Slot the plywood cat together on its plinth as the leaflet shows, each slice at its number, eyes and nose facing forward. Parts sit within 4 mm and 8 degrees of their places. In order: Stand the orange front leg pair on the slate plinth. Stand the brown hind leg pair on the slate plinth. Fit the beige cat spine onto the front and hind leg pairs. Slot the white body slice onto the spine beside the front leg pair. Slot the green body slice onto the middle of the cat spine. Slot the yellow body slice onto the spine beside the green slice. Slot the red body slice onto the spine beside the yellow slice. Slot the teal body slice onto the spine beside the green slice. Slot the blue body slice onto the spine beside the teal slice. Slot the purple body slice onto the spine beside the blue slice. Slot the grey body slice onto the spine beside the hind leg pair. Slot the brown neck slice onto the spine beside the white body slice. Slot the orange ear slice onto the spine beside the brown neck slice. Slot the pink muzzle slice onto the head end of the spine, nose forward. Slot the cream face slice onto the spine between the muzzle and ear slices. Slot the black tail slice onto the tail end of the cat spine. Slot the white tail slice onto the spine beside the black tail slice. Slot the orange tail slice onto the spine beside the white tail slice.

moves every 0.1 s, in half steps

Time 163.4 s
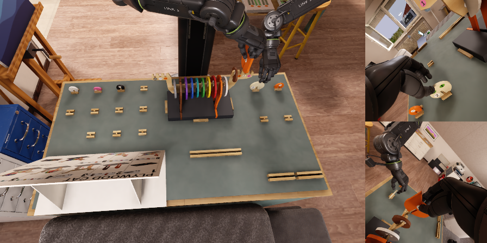C563 R550606359513599501599487506002t513532604i519546606m505546605r492535547l482535543e458572392 L582656378501598481494519598015t513475605i520447606m505447606r492466555l481466549e640576431

hold
hold
Rt501512496i499492497r499501499
R498500506497500503500
R496502509491500507500
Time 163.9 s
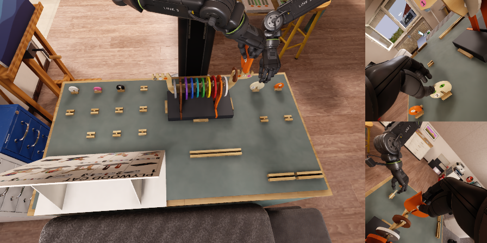C563 R550606359512599500599488506002t512532604i520546606m505546605r491536547l482535543e458572392 L582656378501598481494519598015t513475605i520447606m505447606r492466555l481466549e640576431

R494504509
R496506505
R497510503497500501500
R497512503
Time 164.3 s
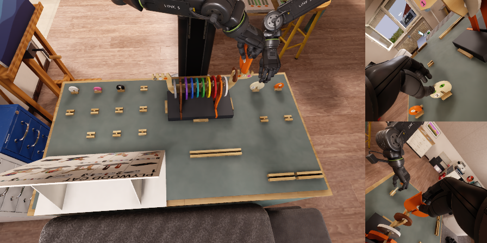C563 R550607359510599497599491506002t512532604i520545606m505546605r491536547l482535543e457572392 L582656378501598481494519598015t513475605i520447606m505447606r492466555l481466549e640576431

R499512504
R499512504
R499510502
R497510501
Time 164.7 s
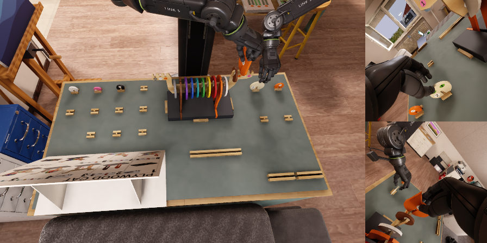C563 R550610359509599496599491506002t512532604i520545606m505546605r491536547l482535543e457573392 L582656378501598481494519598015t513475605i520447606m505447606r492466555l481466549e640576431

R497510503
R497512503
R499512504
R499510502
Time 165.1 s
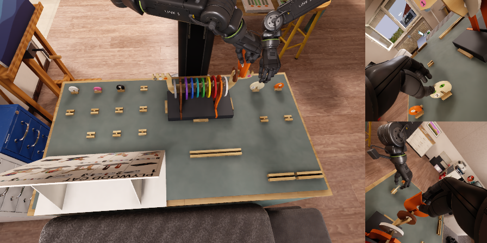C563 R549612359509599496599491506002t512532604i520545606m505546605r491536547l482535543e457574393 L582656378501598481494519598015t513475605i520447606m505447606r492466555l481466549e640576431

R499510502
R497510503
R497512503
R497512503
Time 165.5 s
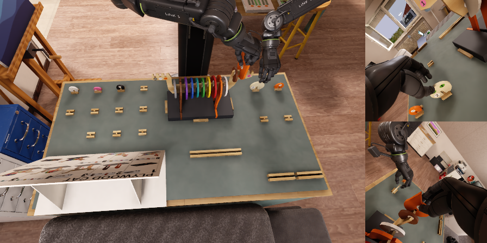C563 R550615359509599496599491506002t512532604i520545606m505546605r491536547l482535543e458576393 L582656378501598481494519598015t513475605i520447606m505447606r492466555l481466549e640576431

R497512503
R499510504
R499510504
R499510502
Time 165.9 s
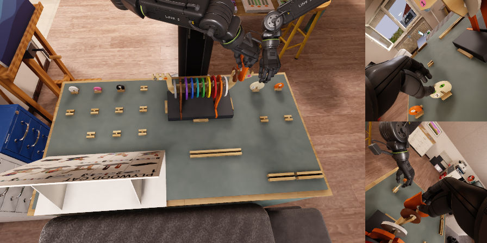C563 R549617359509599496599491506002t512532604i520545606m505546605r491536547l482535543e458577394 L582656378501598481494519598015t513475605i520447606m505447606r492466555l481466549e640576431

R499510502
R497510503
R497508503
hold
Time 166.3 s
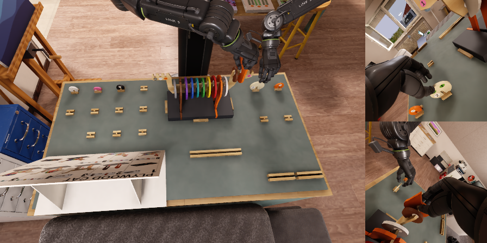C563 R549619359509599496599491506002t512532604i520545606m505546605r491536547l482535543e458578394 L582656378501598481494519598015t513475605i520447606m505447606r492466555l481466549e640576431

Rt502513495
hold
hold
R499498502t501508498i498495498m500497499
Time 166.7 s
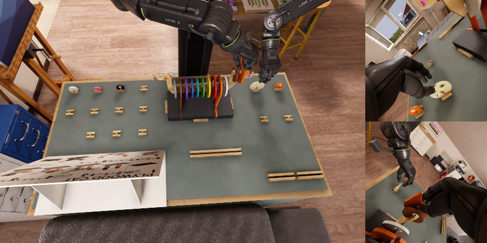C563 R549619359509599496599491506001t512532604i520545606m505546605r491536547l482535543e458578394 L582656378501598481494519598015t513475605i520447606m505447606r492466555l481466549e640576431

R501496503t500501500i500499500m500499500
Rt500499500i500501500m500501500
Rt500499500i500502500m500502500
R499496504t500498500i500502500m500502500
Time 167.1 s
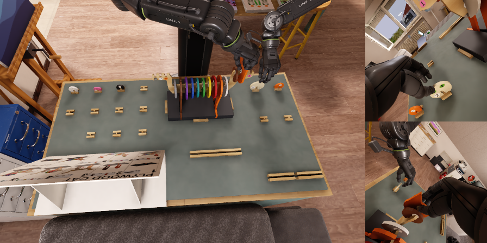C563 R550619359509599496599491506005t512530605i520547606m505548605r491536547l482535543e458578394 L582656378501598481494519598015t513475605i520447606m505447606r492466555l481466549e640576431

R499492504t500498500i500503500m500503500
R499484504t500497500i500503500m500503500
R497474501i500504500r500500501l500500501
R497464501r500499503
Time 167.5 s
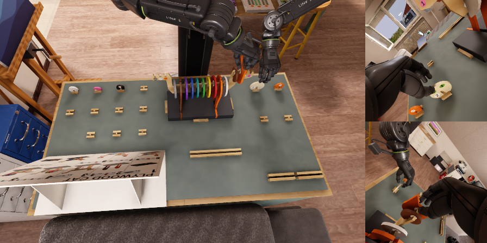C563 R550617359509599496599491506011t512527605i520550606m505551605r491536547l482535543e458577394 L582656378501598481494519598015t513475605i520447606m505447606r492466555l481466549e640576431

R497458501m500501500l500498504
R497454503r500499505l500499503
R491452505l501498503e493472491
R476448506r500500503l501499503
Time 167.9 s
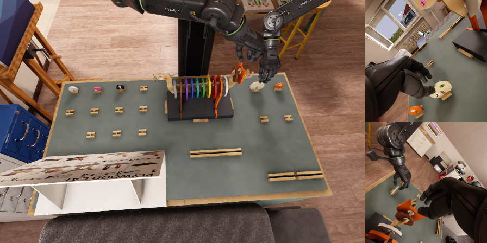C563 R550610359509599496599491506013t512527605i520552606m505552605r491535551l481534546e457573392 L582656378501598481494519598015t513475605i520447606m505447606r492466555l481466549e640576431

R460450508
R451460509r500500502
R458474509l500500501
R472486506
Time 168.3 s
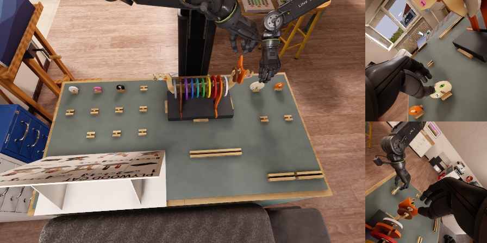C563 R543602360510599496599491506013t512527605i520552606m505552605r491534554l482532549e450570393 L582656378501598481494519598015t513475605i520447606m505447606r492466555l481466549e640576431

hold
Rr500499501
R499500502
hold
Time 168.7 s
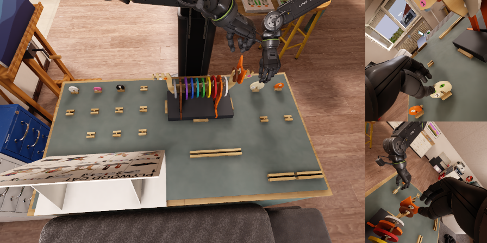C563 R541601360509599496599491506013t512527605i520552606m505552605r491534555l482532550e449569393 L582656378501598482494519598015t513475605i520447606m505447606r492466555l481466549e640576431

hold
hold
Rt501499500i500502500
Rt500491502i499511502m500494495
Rt500478502i497523502m499484479
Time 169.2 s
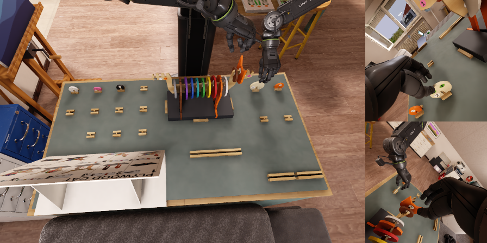C563 R541601360509599496599491506020t512521606i520560607m505548602r491534556l482532550e449569393 L582656378501598481494519598015t513475605i520447606m505447606r492466555l481466549e640576431

Rt500469499i494530498m500485467
Rt500472497i495525496m500493469
Ri495514496m501500479
hold
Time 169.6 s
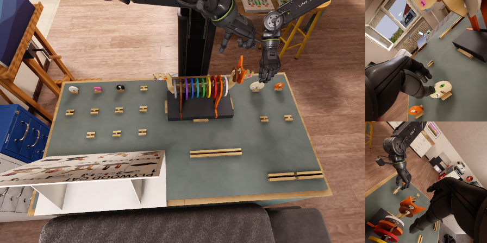C563 R541601360509599496599491506057t512492604i514586605m505536567r491534556l482532550e449569393 L582656378501598481494519598015t513475605i520447606m505447606r492466555l481466549e640576431

Rm500500496
Rm500500498
R492502503500498500500t501509501i500494501
R479508504499494502500t500515501i500488501
R458516507501486503500t500515501i500488501
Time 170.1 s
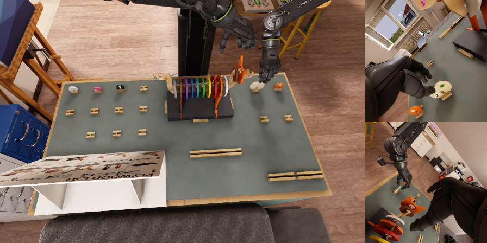C563 R540602360509600496599491508049t513498605i513582605m505537562r491534556l482532550e449570393 L582656378501598481494519598015t513475605i520447606m505447606r492466555l481466549e640576431

R438526510500478504500t500512500i500488500
R418538512500472504500t500512500i500487500
R402546515500466506500t500513500i500487500
R390552517500462506500t500511500i500487500e445502525
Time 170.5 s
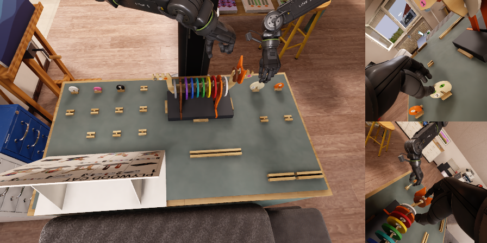C563 R527608362507600497597494524025t512514605i513566605m505537562r491534556l482532550e441573397 L582656378501598481494519598015t513475605i520447606m505447606r492466555l481466549e640576431

R386554517499458508500t500508500i500488500e442478520
R384556516501458509500t500508500i500493500e447462515
R382554515501458509500t500503499i500496499e454456512
R382554515501458509500t500501500i500498500e461456510
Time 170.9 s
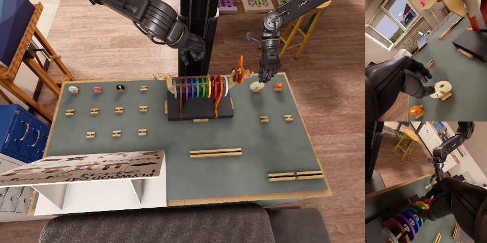C563 R506618365503600498588499548010t513523605i513555605m505537562r491533556l482532550e431568401 L582655378501598481494519598015t513475605i520447606m505447606r492466555l481466549e640576432

R384554516501458509500t500500499i500499500e468458509
R384554516501458509500t501505499i501495499m500500499r500500499e476460507
R384554516499460508500t500501500i500499500m500500501r500501500e481460503
R382554515499458508500t500501500i500499500m500500501e486462503
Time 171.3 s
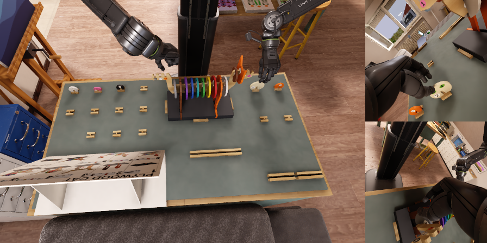C563 R485628367499600498572502569006t513526604i513552605m505537562r491534555l482532550e425561403 L582655378501598481494519598015t513475605i520447606m505447606r492466555l481466549e640576431

R382556515499458508500t500505499i500495499m500500499r500500499l501501499e495466496
R384554516500458511500t500499500i499500500m500500499r500499500l501500500e500476496
R384554516500460511500t500504499i500496499r500500499e501482496
R384554516498458510500t500498501i500503501m500500501r500500501l500500501e497496501
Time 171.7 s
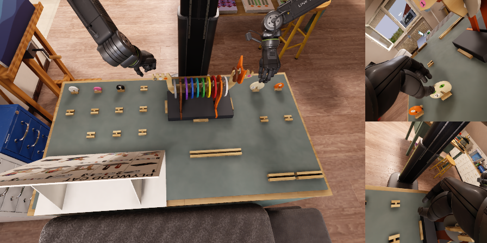C563 R464639370495600497552505585004t513527603i513551604m505537561r491534555l482533549e423556403 L582655378501598481494519598015t513475605i520447606m505447606r492466555l481466549e640576431

R382554515498458510500t500501500i500499500r500501500e497508503
R382554515498458510500t501506498i501494498m500500498r500500498l500501499
R382554515500458511500t500499501i500502501m500500501r500499500l500500501
R384556516500458511500i499504501m500500501r500500501l500500501
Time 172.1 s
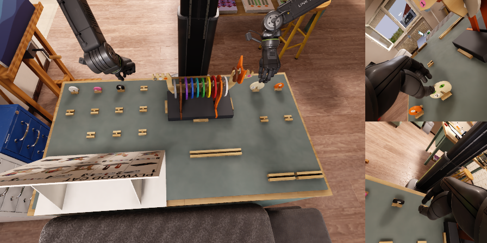C563 R443649372491599495528507596000t513530603i514548604m505536561r492534554l482533549e422558405 L582656378501598481494519598015t513475605i520447606m505447606r492466555l481466549e640576431

R384556516498458510500r500500501e497524507
R390552517499460508500e496524509
R402546515499464508500e496528511
R419538513499470508500
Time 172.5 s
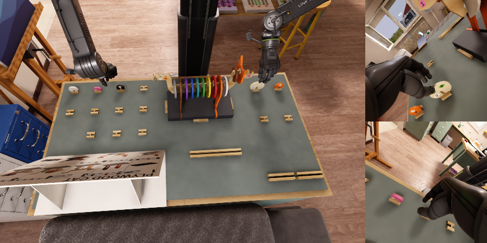C563 R423659375489599492504508600006t513526605i513553605m505537563r492534555l482533551e420563407 L582656378501598482494519598015t513475605i520447606m505447606r492466555l481466549e640576431

R439528508498478506500
R461516506498486506500
hold
R495502502
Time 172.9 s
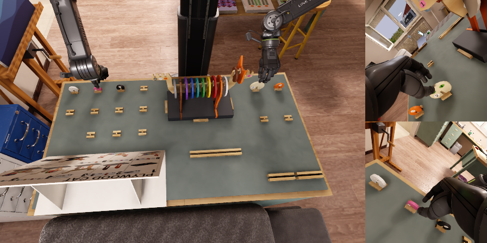C563 R415663376487599491493509599007t513526605i513553605m505537563r492534555l482533551e420566409 L582655378501598481494519598015t513475605i520447606m505447606r492466555l481466549e640576431

hold
hold
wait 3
R504498501
hold
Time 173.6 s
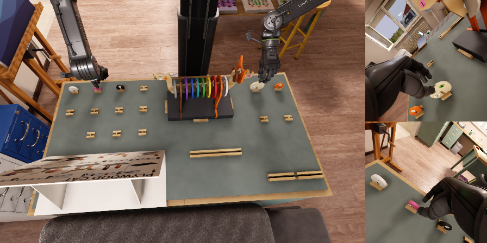C563 R415663376486599490493509599007t513526605i513553605m505537563r492534555l482533551e420566408 L582656378501598481494519598015t513475605i520447606m505447606r492466555l481466549e640576431

hold
hold
R497506501
R495514502
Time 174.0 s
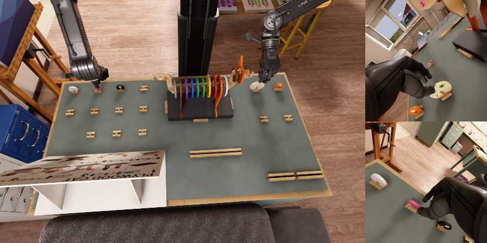C563 R415663376486599490493509599007t513526605i513553605m505537563r492534555l482533551e420566408 L582656378501598481494519598015t513475605i520447606m505447606r492466555l481466549e640576431

R495522502
R495524502501500498500
R497524501
R499520502t500504500i500498500
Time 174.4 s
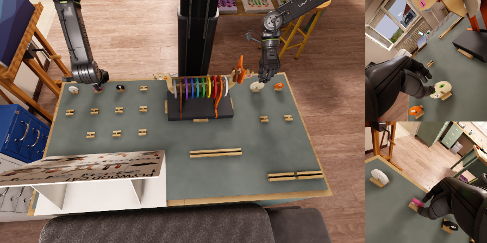C563 R414668375487599491493508599006t513526605i513553605m505537563r492534555l482533551e422570408 L582656378501598481494519598015t513475605i520447606m505447606r492466555l481466549e640576431

R501514503t500507499i501496500
Ri501496500
R501502503t500505500i501495500
R499498502i500496500
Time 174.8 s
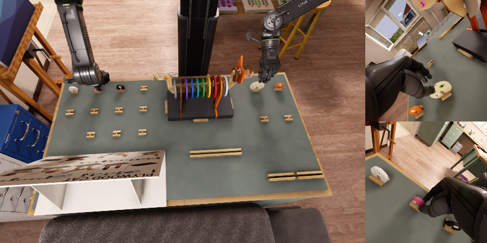C563 R414669376487599491493509599000t513532605i514548606m505537563r492534555l482533551e423572408 L582655378501598481494519598015t513475605i520447606m505447606r492466555l481466549e640576431

R499488502t500498500
R502474501500504500500t500504498i500496498m500500499l500500499
R515456500500510500500t501507498i501495498m500500497r500500498l501500498
R531442497500516500500t501508497i501495498e486454499
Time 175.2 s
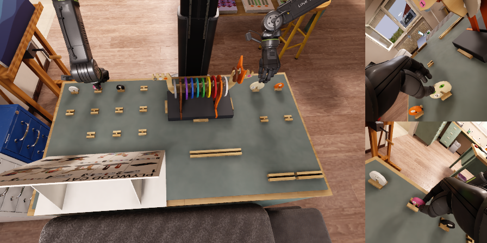C563 R416664375487599491497509600000t513532604i514547605m505537561r492534554l482533549e421569408 L582656378501598482494519598015t513475605i520447606m505447606r492466555l481466549e640576431

R556430494500524500500t501507498m500500497r500500497l501500498
R578424492500530500500m500500497l500500498
R596422491500532500500r500500498l500500498
R604424488500534500500e509458484
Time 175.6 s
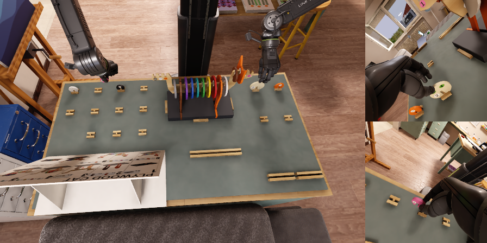C563 R430651374485599493514509599000t513533604i514547605m505537558r492534552l482533547e419560407 L582656378501598481494519598015t513475605i520447606m505447606r492466555l481466549e640576431

R608428487500536500500m500500498r500501498l500501498e518458477
R608430487503536499500e522462477
R610430488503536499500e524466477
R610428488501534498500e527462476
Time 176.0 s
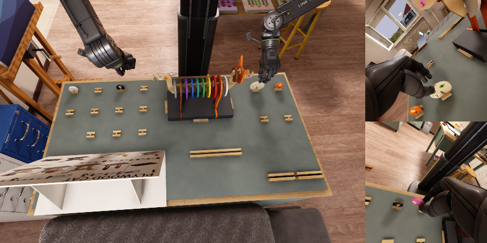C563 R449638371484599497536509593000t513533604i514547605m505537556r492534550l482534545e422553404 L582655378501598481494519598015t513475605i520447606m505447606r492466555l481466549e640576431

R610428488501534498500e533456472
R610430488501536498500e536456475
R610430488501536498500e535464477
R610430488501536498500e534470479
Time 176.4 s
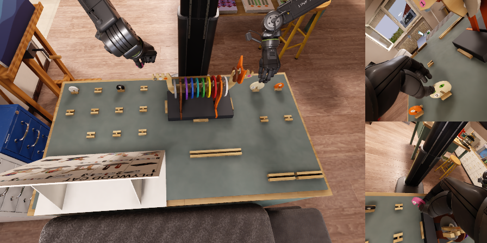C563 R469626369483599500555509583000t513533604i514547605m505537556r492534550l482534545e428545400 L582656378501598482494519598015t513475605i520447606m505447606r492466555l481466549e640576431

R610430488501536498500e535468482
R610430488500536500500e541474478
R613436487500536500500
R615442486501534498500
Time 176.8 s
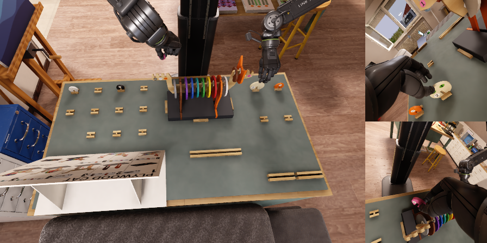C563 R489613366483598504572509569000t513533604i514547605m505537556r492534550l482534545e435539396 L582656378501598481494519598015t513475605i520447606m505447606r492466555l481466549e640576431

R620450485499534497500
R622458486499534497500e563484476
R624470485499536497500e572486475
R626478486499536497500e574500476
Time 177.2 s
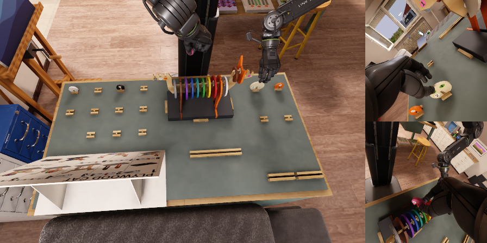C563 R511607363485599507585509552000t513533604i514547605m505537556r492534550l482534545e446536392 L582656378501598481494519598015t513475605i520447606m505447606r492466555l481466549e640576431

R628488486498536499500
R628494486500536500500e582526479
R629498485499536497500e584542479
R629502485499536497500
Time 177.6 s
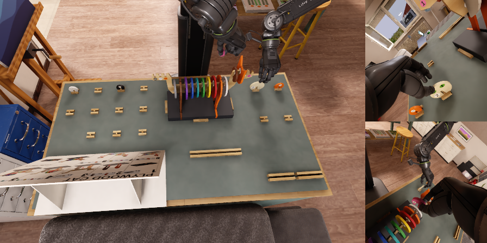C563 R535605360486598511594509532000t513533604i514547605m505537556r492534550l482534545e460540388 L582656378501598481494519598015t513475605i520447606m505447606r492466555l481466549e640576431

R624510485499534497500
R617520486498534499500
R597534489497530497500e577544501
R569544493497524497500e557556503
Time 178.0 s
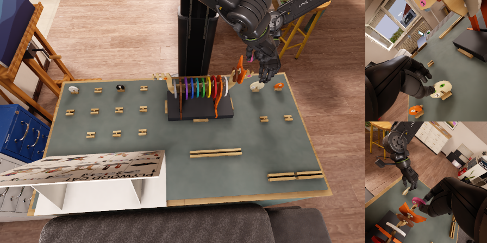C563 R555610358489598513599509513000t513533604i514547605m505537556r492534550l482534545e476545387 L582656378501598482494519598015t513475605i520447606m505447606r492466555l481466549e640576431

R538546498499516497500e530554506
R513538499498510499500e516544504
R502524501
hold
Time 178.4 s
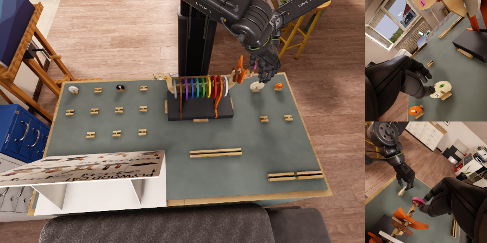C563 R558616357490599513599509507000t513533604i514547605m505537556r492534550l482534545e480553388 L582656378501598482494519598015t513475605i520447606m505447606r492466555l481466549e640576431

R499502504
hold
hold
hold
hold
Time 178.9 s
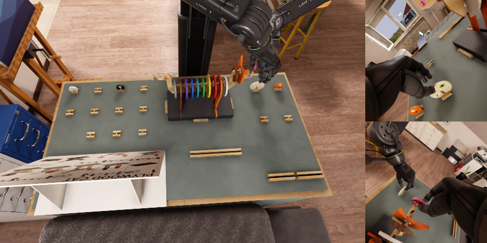C563 R558616357490599513599509507000t513533604i514547605m505537556r492534550l482534545e480554388 L582656378501598481494519598015t513475605i520447606m505447606r492466555l481466549e640576431

R495498502
hold
R495498502
hold
hold
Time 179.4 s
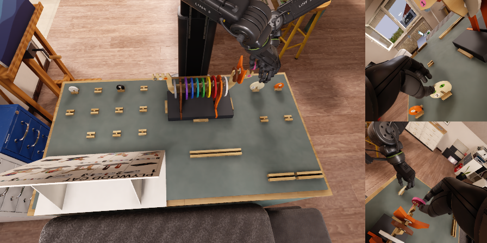C563 R558616357490599513599509507000t513533604i514547605m505537556r492534550l482534545e479554388 L582656378501598481494519598015t513475605i520447606m505447606r492466555l481466549e640576431

hold
R497500503500500496500
R497498503499502491500
R497500501499504487500e481520499
R496500499499504487500
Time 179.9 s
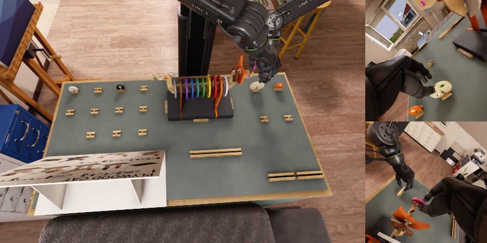C563 R558616357495599513600505506000t513533604i514547605m505537556r492534550l482534545e477555388 L582656378501598481494519598015t513475605i520447606m505447606r492466555l481466549e640576431

R496502500498502488500e485526500
R497506501
R497510503
R499512504
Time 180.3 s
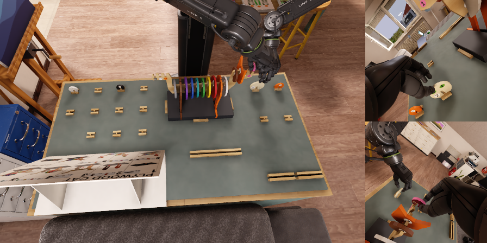C563 R558617357500599512600500505000t513533604i514547605m505537556r492534550l482534545e475558388 L582656378501598481494519598015t513475605i520447606m505447606r492466555l481466549e640576431

R499512504
R499510504
R497510501
R497510501
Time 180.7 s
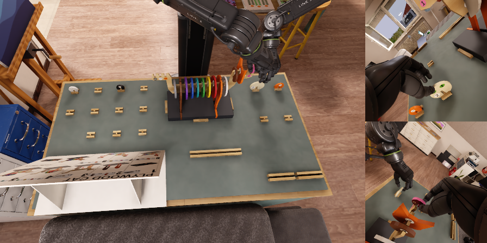C563 R558620357500599512600500505000t513533604i514547605m505537556r492534550l482534545e475560388 L582656378501598481494519598015t513475605i520447606m505447606r492466555l481466549e640576431

R497512503
R499512504
R499512504
R499510504
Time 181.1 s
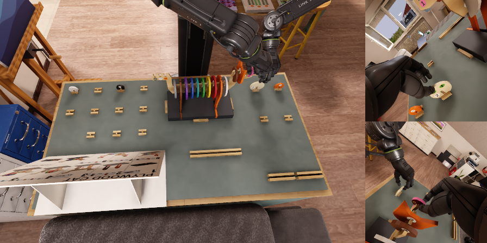C563 R558622357500599512600500505000t513533604i514547605m505537556r492534550l482534545e476561388 L582656378501598481494519598015t513475605i520447606m505447606r492466555l481466549e640576431

R497510503
R497510503
R497512501
R497512501
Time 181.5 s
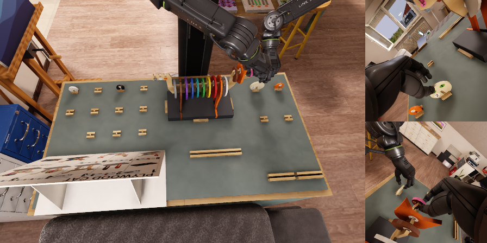C563 R558624357500599512600500505000t513533604i514547605m505537556r492534550l482534545e476563389 L582656378501598481494519598015t513475605i520447606m505447606r492466555l481466549e640576431

R499508504
R499504504
hold
Rt500506498r500501499
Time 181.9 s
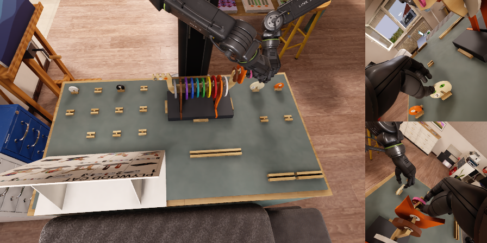C563 R558626357500599512600500505000t513533604i514547605m505537556r492534550l482534545e476564389 L582656378501598481494519598015t513475605i520447606m505447606r492466555l481466549e640576431

hold
hold
R497498503t500503499i500497499 L497508501
R497496503t501500500i500499500r500499500 L496520500t500497500i500504500m500503500l501501501
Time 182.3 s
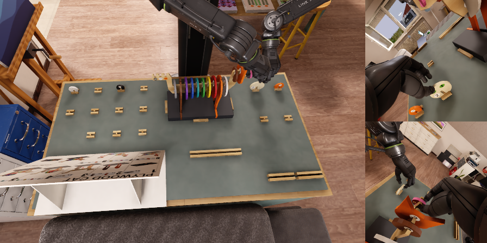C563 R558626357500599512600500505000t512533604i514547605m505537556r492535549l482534545e476564389 L582656378501598481494519598015t513475605i520447606m505447606r492466555l481466549e640576431

R497498503t500499500i500501500 L496526500t500494500i500506500m500506500
Rt500498500i500502500 L497526501i500506500
Rt500498500i500502500 L497518501t500495500i500506500m500506500
R499494504t500497500i499503500 L499510504t500495500i500506500m500506500
